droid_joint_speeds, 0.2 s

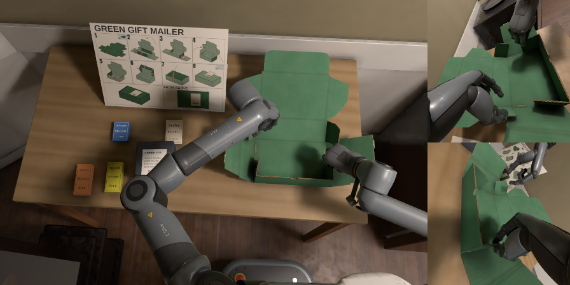R joints 22 66 -53 130 28 -51 24, 485 -139 60, 16 -14 -98, 69 73 1, 0, tips 15 42 122, 24 53 123, 6 45 64, -14 43 56. L joints 55 49 -54 100 78 -72 -8, 578 93 125, -12 20 -97, -42 88 23, 16, tips 17 -23 123, 25 -67 125, 6 -44 75, -13 -40 66. Torso joints 659. Base. Camera 124 204 1213, 35 2 -94, 3 -100 -2

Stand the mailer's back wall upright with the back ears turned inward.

[0.00, 0.00, 0.00, 0.00, -0.01, -0.01, 0.00, 1.00, 0.006, 0.001, -0.001, 0.000, 0.000, 0.000, 0.000, 0.000, 0.000, 0.000, 0.000, 0.000, 0.11, -0.24, -0.03, -0.63, 0.22, 0.02, -0.94, 0.84, 0.000, 0.000, 0.000, 0.000, 0.000, 0.000, 0.000, 0.000, 0.000, 0.000, 0.000, 0.000, 0.000, 0.000, 0.000, 0.00]
